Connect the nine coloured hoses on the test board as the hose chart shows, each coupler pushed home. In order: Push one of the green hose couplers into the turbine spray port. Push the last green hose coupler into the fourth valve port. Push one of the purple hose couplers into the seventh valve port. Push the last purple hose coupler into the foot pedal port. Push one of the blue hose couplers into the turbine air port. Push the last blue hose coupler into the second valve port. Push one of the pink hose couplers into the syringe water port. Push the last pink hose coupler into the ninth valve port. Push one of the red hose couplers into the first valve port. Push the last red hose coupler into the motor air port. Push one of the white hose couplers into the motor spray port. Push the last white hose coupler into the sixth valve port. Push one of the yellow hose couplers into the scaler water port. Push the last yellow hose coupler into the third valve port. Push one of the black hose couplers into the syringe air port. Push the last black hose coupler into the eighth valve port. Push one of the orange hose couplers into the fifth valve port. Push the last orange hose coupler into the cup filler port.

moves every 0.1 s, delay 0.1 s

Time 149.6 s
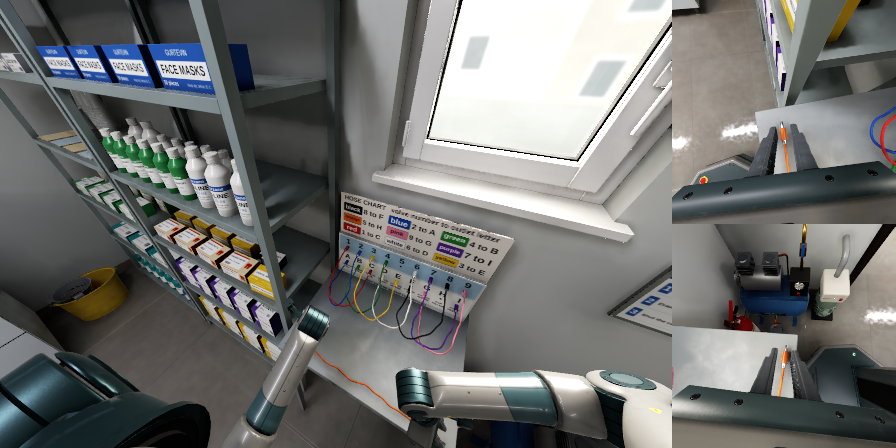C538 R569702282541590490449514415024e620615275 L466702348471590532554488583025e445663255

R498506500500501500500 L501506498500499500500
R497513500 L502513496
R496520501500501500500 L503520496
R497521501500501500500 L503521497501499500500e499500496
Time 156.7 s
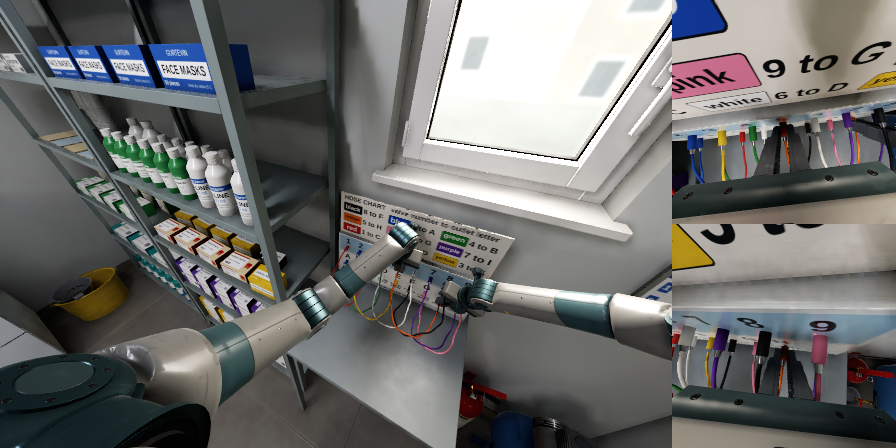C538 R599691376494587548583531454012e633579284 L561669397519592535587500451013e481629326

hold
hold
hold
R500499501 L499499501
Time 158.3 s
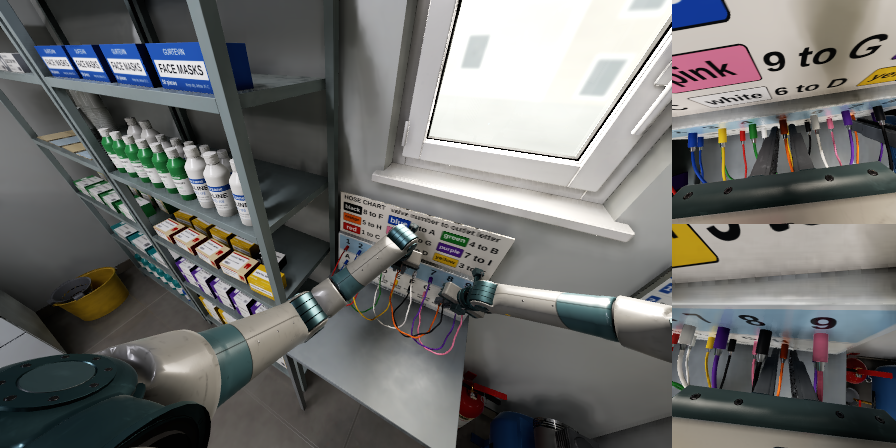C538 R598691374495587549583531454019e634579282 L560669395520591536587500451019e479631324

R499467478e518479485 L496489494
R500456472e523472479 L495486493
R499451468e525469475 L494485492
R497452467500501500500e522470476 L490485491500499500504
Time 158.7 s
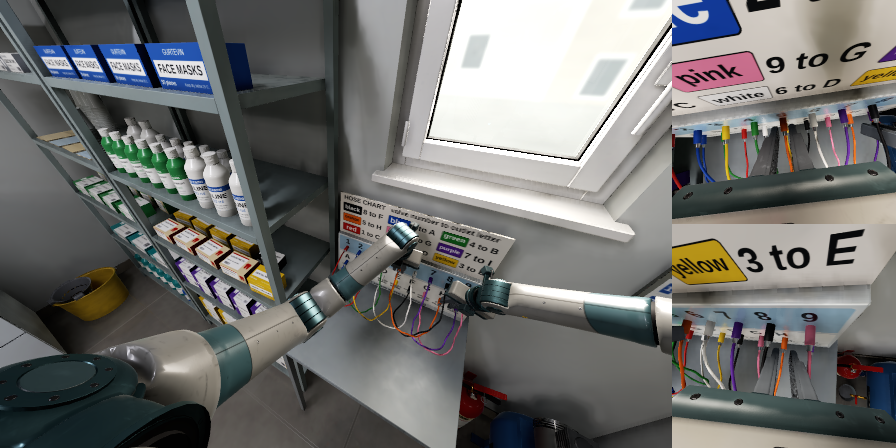C538 R598679366496587549583530454019e640572277 L559666393520591536587500451019e478631324

R493458467500502498500e517475480 L482487489501498500500
R486468467499504495505 L468490486503497499500
R477479467499506491500 L451493482505494498500
R471486467499508488505 L436496479506492497507
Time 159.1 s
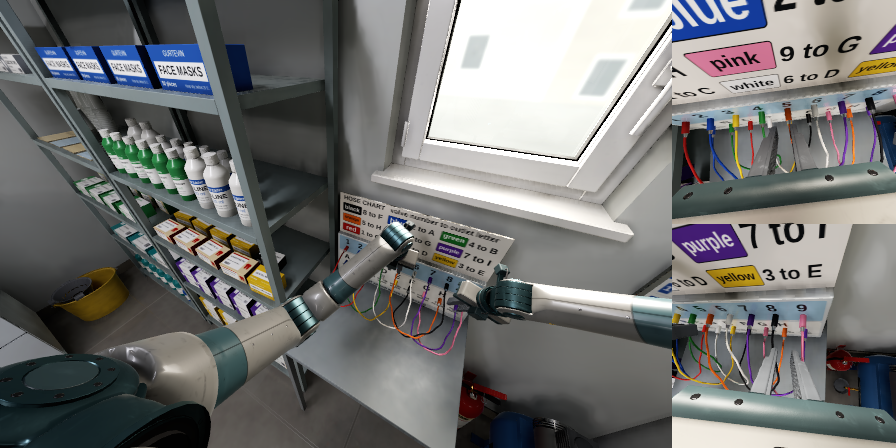C538 R596666355500587549583528451024e646564269 L552662389520590539589501454023e473634323

R466491467500510486500 L428497477507491497500
R466493467500511485505 L425498476508491497505
R466494467500511485500e464513542 L425498475508491497500e435524471
R467493468501511486505e459513545 L426498475508491497504e435519470
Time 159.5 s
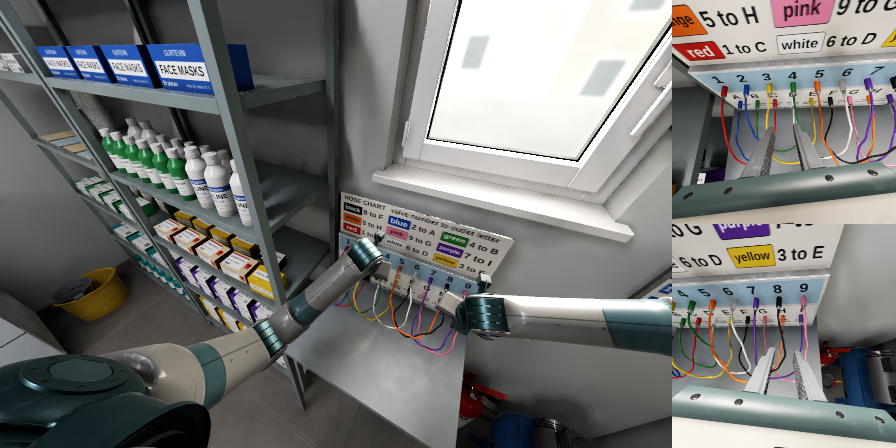C538 R585662343520585548580514442034e642566276 L528661381519585549593501463035e454645314

R468493468501510486500 L428498476507491497500
R472494472500509488500 L438498480506492498500
R479496478499507490500 L454498485505494499500
R487498486 L472498491503496500500
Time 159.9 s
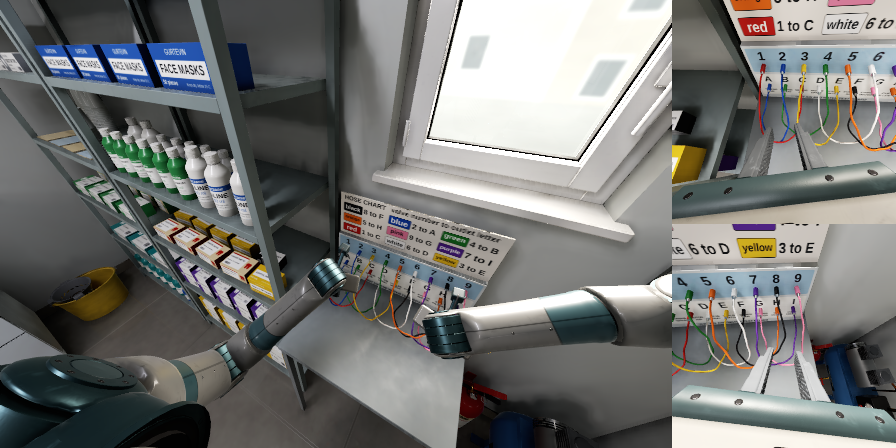C538 R575660333538580546574503433039e628571291 L504660373517580558596500473039e431651302

R494500492500502497500 L487499495
L496499498500499500504
L500499498500499500500
L500499498500499500497
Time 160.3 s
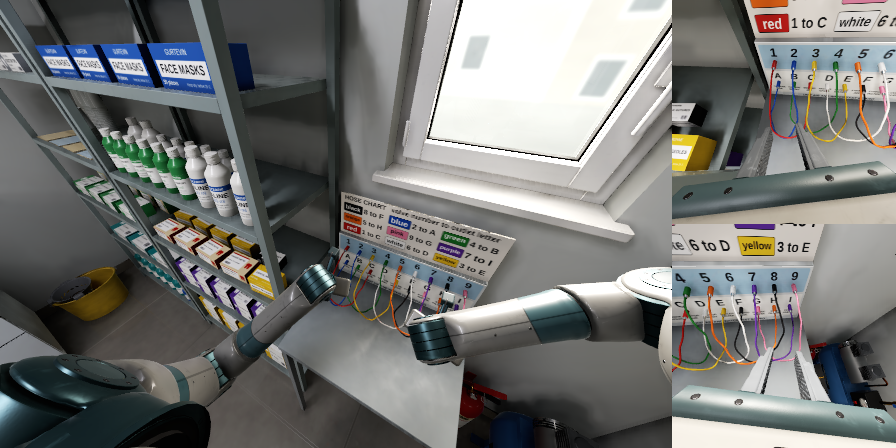C538 R573660330543579544572500431039e622573295 L499660372515579559597500475043e425651298

R500499499
hold
hold
hold
R500499499
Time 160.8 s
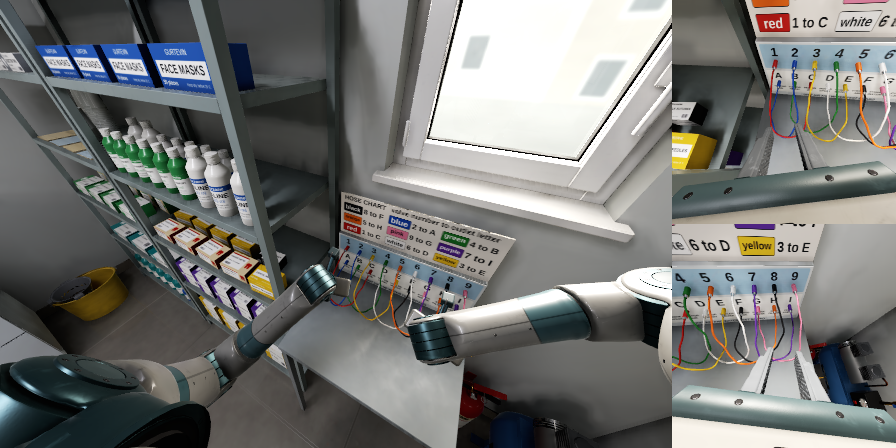C538 R573660330543579544572500431039e622573295 L499660371515579560597500476040e425652298

hold
L500499499
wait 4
R501500499 L501499499
hold
L501500499
hold
hold
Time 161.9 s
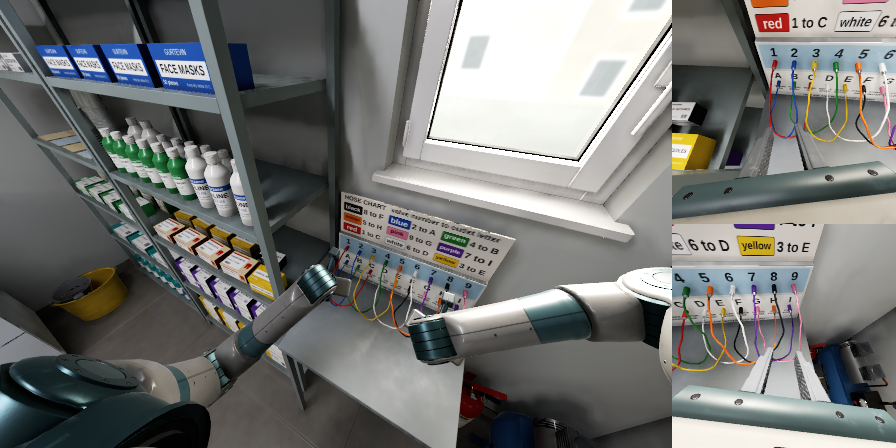C538 R573660331543579544572500431039e622573295 L499660371515579560597500476040e426652298

hold
hold
hold
hold
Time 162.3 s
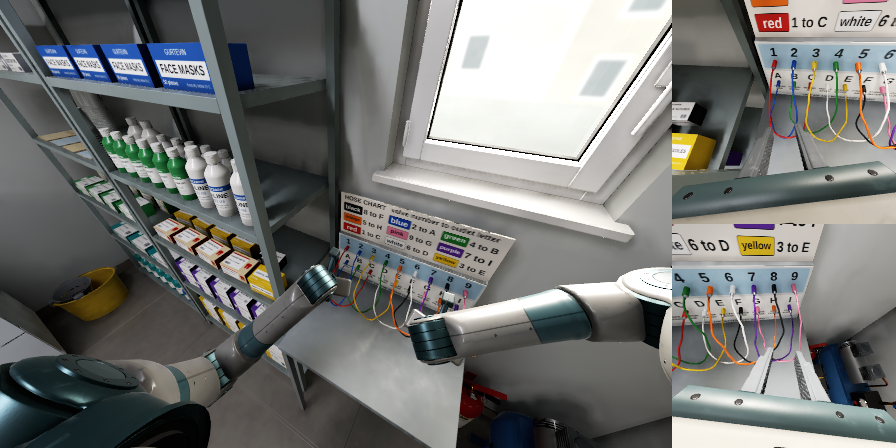C538 R573660331543579544572500431039e622573295 L500660371515579560597500476040e426652298

hold
hold
hold
hold
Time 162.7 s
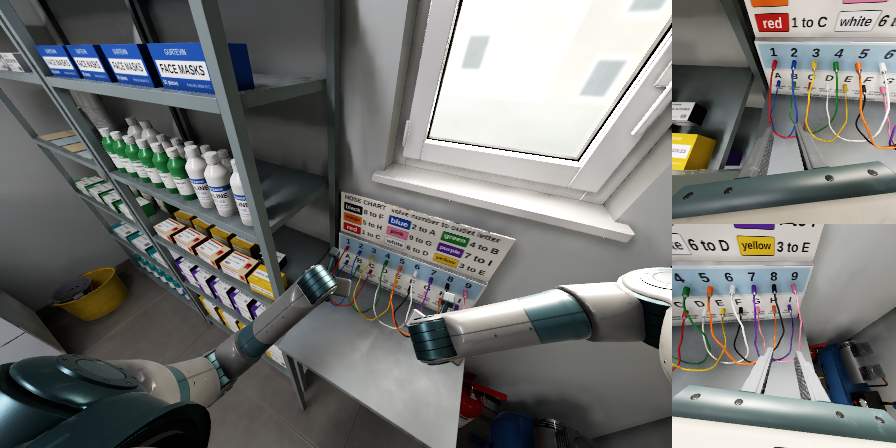C538 R573660331543579544572500431039e622573295 L499660371515579560597500476040e426652298

done
